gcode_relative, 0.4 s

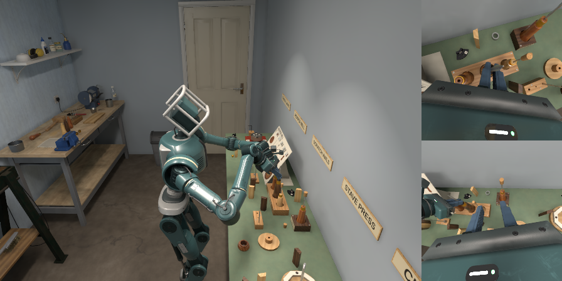R 520 -162 354, 69 21 -69, 28 -96 -1, 37. L 589 47 184, 49 -29 -82, -50 -86 0, 7. Base. Camera 254 -1254 1076, -5 89 -45, 100 4 -2

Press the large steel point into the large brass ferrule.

T2 G91 G1 X-0.1 Y0.0 Z-13.6 A0.4 B0.8 C0.0 S0.3
